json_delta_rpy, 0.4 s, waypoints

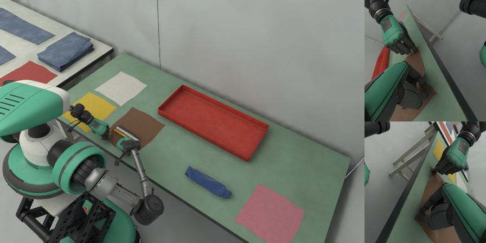R 354 -85 15, 28 2 -96, 5 100 3, 0, tips 13 36 124, 16 53 126, 6 43 74, -10 40 66, -21 39 60. L 354 84 12, 26 -3 -97, -4 100 -4, 0, tips 11 -43 121, 18 -49 122, 7 -45 63, -10 -41 57, -22 -41 51. Base. Camera -198 -805 1274, 55 36 -76, 58 -82 3

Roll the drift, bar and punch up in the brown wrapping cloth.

{"right": {"position": {"x": -0.4, "y": -0.8, "z": -4.6}, "rotation": {"roll": 0.0, "pitch": 0.4, "yaw": 0.0}, "thumb": {"thumb_x": 2.4, "thumb_y": 10.0, "thumb_z": -1.8}, "index": {"index_x": 1.6, "index_y": -9.2, "index_z": -2.5}, "middle": {"middle_x": 0.0, "middle_y": 0.0, "middle_z": -0.5}, "ring": {"ring_x": 0.0, "ring_y": 0.0, "ring_z": -0.5}, "little": {"little_x": 0.2, "little_y": 0.1, "little_z": 0.0}}, "left": {"position": {"x": 0.6, "y": 0.3, "z": -1.8}, "rotation": {"roll": 0.1, "pitch": 0.1, "yaw": 0.0}, "thumb": {"thumb_x": 4.0, "thumb_y": -0.3, "thumb_z": 3.7}, "index": {"index_x": -1.1, "index_y": -3.7, "index_z": 3.7}, "middle": {"middle_x": 0.0, "middle_y": 1.1, "middle_z": 11.3}, "ring": {"ring_x": 0.1, "ring_y": 1.1, "ring_z": 9.1}, "little": {"little_x": 1.1, "little_y": 2.3, "little_z": 8.1}}, "base": {"forward": -0.1, "left": -0.2, "turn_left": 0.0}}
